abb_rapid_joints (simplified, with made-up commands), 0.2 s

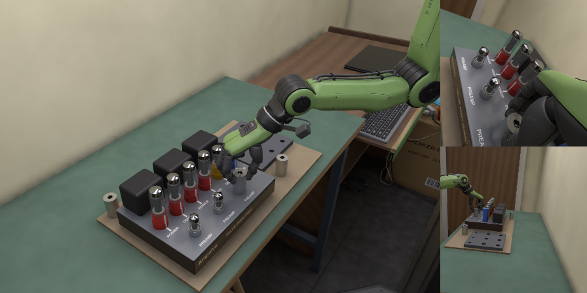R joints -6 4 103 -58 6, 461 -187 111, 5 -2 -100, 100 -7 5, 22, tips 14 26 124, 24 62 125, 6 63 124, -10 44 56. Torso joints 912. Base. Camera 635 435 653, -17 -80 -58, -98 21 -1
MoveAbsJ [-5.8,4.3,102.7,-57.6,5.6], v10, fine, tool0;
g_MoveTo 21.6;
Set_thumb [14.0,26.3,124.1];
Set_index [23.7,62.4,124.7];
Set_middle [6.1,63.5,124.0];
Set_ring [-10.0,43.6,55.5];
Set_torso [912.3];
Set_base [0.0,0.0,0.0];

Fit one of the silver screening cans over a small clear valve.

MoveAbsJ [-5.8,4.1,101.7,-57.7,5.5], v30, fine, tool0;
g_MoveTo 6.6;
Set_thumb [18.9,63.8,109.0];
Set_index [20.8,44.8,118.3];
Set_middle [5.0,45.4,117.1];
Set_ring [-10.0,43.0,55.8];
Set_torso [911.4];
Set_base [0.1,0.0,0.0];
